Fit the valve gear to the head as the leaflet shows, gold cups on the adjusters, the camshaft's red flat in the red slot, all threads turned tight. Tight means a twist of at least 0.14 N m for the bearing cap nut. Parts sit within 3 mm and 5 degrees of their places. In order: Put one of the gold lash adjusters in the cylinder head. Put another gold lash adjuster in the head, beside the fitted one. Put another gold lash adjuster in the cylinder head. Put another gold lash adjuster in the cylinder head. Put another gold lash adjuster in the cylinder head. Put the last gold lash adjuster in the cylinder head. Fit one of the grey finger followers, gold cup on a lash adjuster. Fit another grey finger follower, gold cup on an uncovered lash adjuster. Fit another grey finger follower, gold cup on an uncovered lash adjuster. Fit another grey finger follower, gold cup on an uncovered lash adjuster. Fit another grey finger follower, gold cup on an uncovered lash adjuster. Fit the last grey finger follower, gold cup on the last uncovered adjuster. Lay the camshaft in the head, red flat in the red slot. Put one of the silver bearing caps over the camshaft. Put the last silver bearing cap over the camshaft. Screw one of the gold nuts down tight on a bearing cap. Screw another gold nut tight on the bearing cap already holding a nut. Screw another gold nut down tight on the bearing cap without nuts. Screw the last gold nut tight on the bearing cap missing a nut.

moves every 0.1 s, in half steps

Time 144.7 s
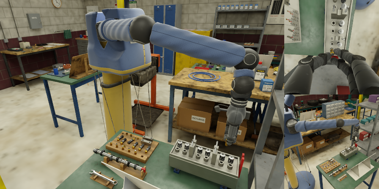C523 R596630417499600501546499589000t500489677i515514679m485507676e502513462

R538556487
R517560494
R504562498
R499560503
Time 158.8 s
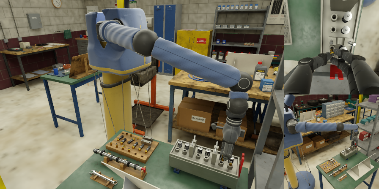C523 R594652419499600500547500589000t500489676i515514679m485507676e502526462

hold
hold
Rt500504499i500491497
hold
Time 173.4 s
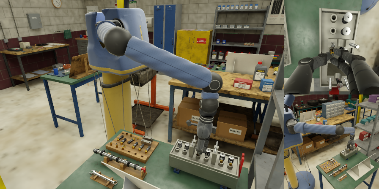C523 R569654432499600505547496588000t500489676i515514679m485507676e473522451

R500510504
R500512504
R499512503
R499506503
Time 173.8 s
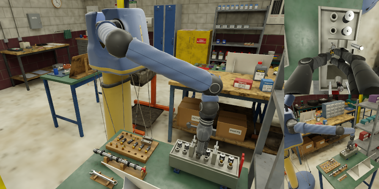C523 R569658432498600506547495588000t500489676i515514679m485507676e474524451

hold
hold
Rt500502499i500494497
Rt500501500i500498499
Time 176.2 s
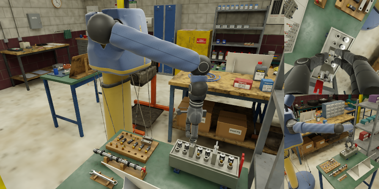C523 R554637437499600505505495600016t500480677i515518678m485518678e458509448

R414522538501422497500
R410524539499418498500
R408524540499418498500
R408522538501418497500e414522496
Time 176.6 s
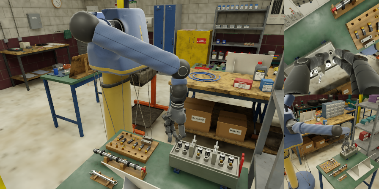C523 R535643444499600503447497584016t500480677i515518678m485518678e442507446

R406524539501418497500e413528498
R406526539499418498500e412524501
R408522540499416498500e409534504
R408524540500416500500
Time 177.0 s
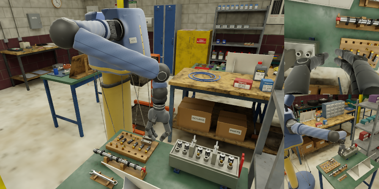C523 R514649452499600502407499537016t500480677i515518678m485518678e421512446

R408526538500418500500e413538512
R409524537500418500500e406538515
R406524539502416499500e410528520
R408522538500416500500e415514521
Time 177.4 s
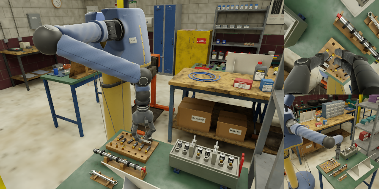C523 R494655460499600502403499475016t500480677i515518678m485518678e402519450

R408522538500416500500
R410524539500418500500
R412524538500422500500
R418520533500428500500e414528538
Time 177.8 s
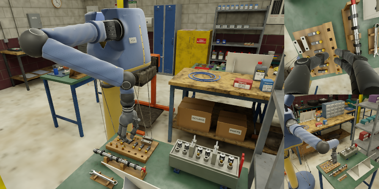C523 R475660467499600500435500424016t500480677i515518678m485518678e383522455

R432516529500440500500
R449516523500454500500
R467524515501470502500
R483536510501482502500e492520506
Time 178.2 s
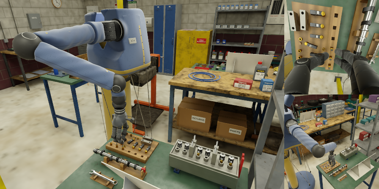C523 R465665471499600500461500408016t500480677i515518678m485518678e373526460

R494536505
R495532504
R499514503
hold
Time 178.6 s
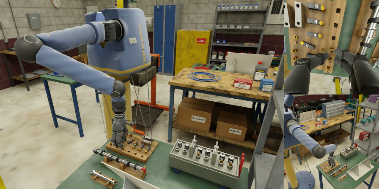C523 R464671471499600500462500407016t500480677i515518678m485518678e374529460

R500496504
hold
R501498502
hold
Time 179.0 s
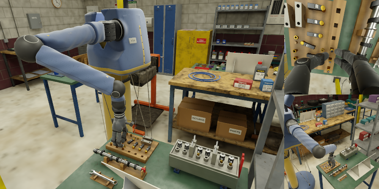C523 R464671471499600500462500407016t500480677i515518678m485518678e373529460

hold
hold
R499504503499498498500
R499512503
R499520503
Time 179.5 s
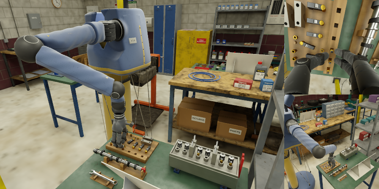C523 R464673471499600500463500407016t500480677i515518678m485518678e373530460

R501526502501500497500
R501524502
R499518503
hold
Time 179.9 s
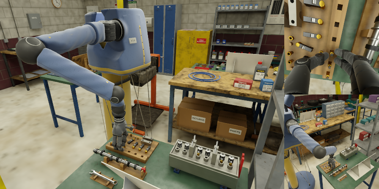C523 R464678471500600501463501407016t500480677i515518678m485518678e375531459

hold
hold
R499498503t500506500i500495500m500495500
R499498503
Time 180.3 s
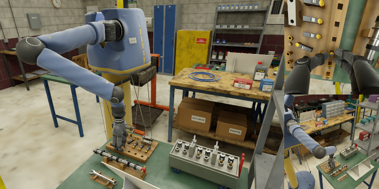C523 R464679471501600501463501407014t500481677i515518678m485518678e375531459

Ri500495500m500495500
Rt500506500i500495500m500495500
Rt500501500i500499500m500495500
Rm500495500
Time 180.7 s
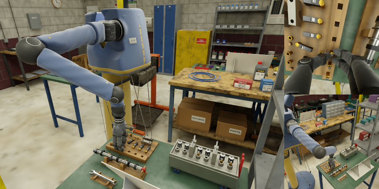C523 R464679471501600501463501407004t500486677i515514679m485512678e375531459

Rm500495500
Rt500505498i500495498m500499499
Rt500508497i500493498m500498498
Rt500509497
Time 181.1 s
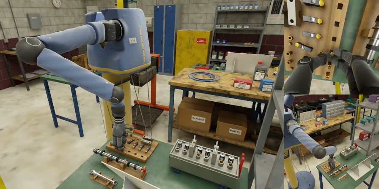C523 R464679471501600501463501407001t500487677i515514679m485508677e375531459

Rt500507497
Rt500506498
Rt500505498
Ri500493497
hold
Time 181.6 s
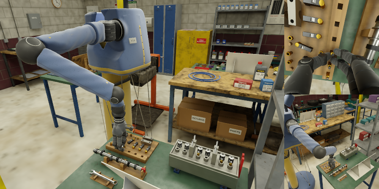C523 R464679471501600501463501407000t500489676i515514679m485507676e375531459

R499490503
R499478503
R503456503
R511432499
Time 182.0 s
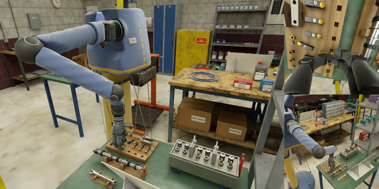C523 R464674471501600501463501407000t500489676i515514679m485507676e373530460

R529420491
R550424484i500492497e528476485
R576434474e557480471
R592446466499498503500e582480462
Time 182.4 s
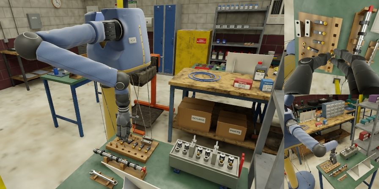C523 R474659467501600500463501407000t500489676i515514679m485507676e377526458

R599456466
R602458464
R600458465
R599456466
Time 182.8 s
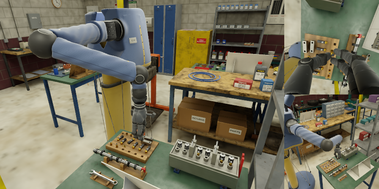C523 R496650459500600501464501407000t500489676i515514679m485507676e397522451

R599456466499498498500e587478479
R600458465
R600458465
R600458465498498501500
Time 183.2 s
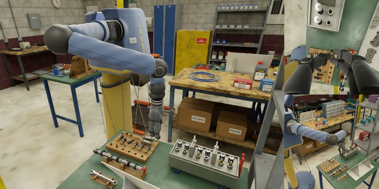C523 R518642451500600501465501406000t500489676i515514679m485507676e417518447

R600458463e595476491
R599458466e602456497
R599456466e602456501
R600456465e597470504
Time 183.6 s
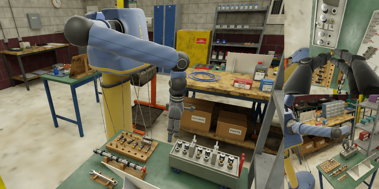C523 R540633442500600501465501406000t500489676i515514679m485507676e439509446

R600466465499498498500
R602482464e602494510
R598508464e614486518
R592530466e613500521
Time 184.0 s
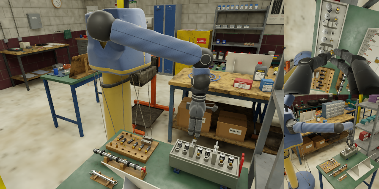C523 R562631434500600502466501406000t500489676i515514679m485507676e462506449

R576544474
R548556485
R521560493
R504564498
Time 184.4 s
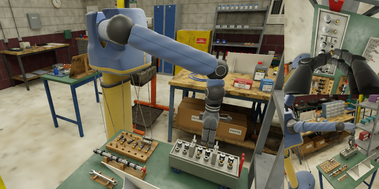C523 R574642429500600501466501406000t500489676i515514679m485507676e476512452

R499556503
R498544505
R502524504
R499510503
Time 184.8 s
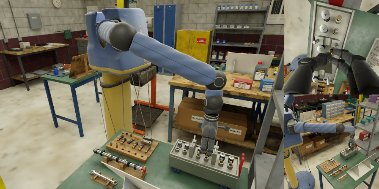C523 R574653429500600501466501406000t500489676i515514679m485507676e478518452

Rt500504498i500491496
hold
hold
hold
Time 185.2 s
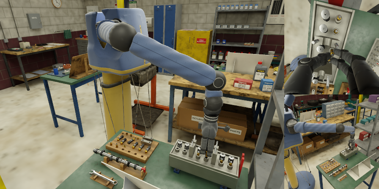C523 R574653429500600501466501406000t500488676i515514678m485507676e478518452

hold
hold
R500496504
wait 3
R500498504496500500500
R501500506492500502500
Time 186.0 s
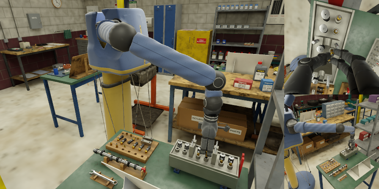C523 R574653429501600499466500406000t500488676i515514678m485507676e478518452

R501504506
R501506506496500502500
R497510503
R499512503
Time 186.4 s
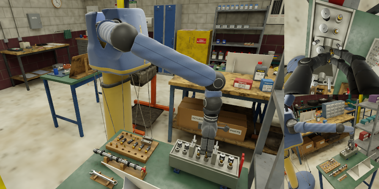C523 R574655430499600496466496406000t500488676i515514678m485507676e479518453

R498512501
R499510503
hold
hold
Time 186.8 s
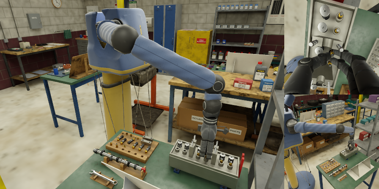C523 R574658430499600496466496406000t500488676i515514678m485507676e480520453

R499496503
hold
hold
Rt500503499i500496499
Rt500499500i500499500
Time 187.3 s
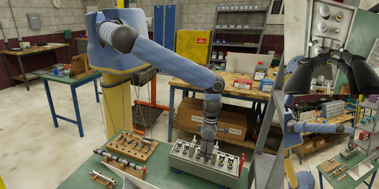C523 R574658430499600496466496406000t500488676i515514678m485507676e480520453

Rt500498500i500502500m500502500
Rt500497500i500503500m500503500
Rt500497499i500504499m500505500
Rt500497500
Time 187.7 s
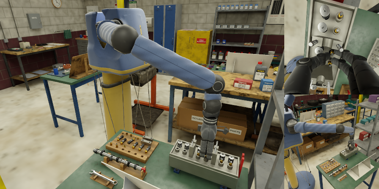C523 R574658430499600496466496406007t500484676i515517678m485510676e480520453

Rt500497500i500501500m500505501
Ri500499500m500505501
Rm500504501
Rm500503501
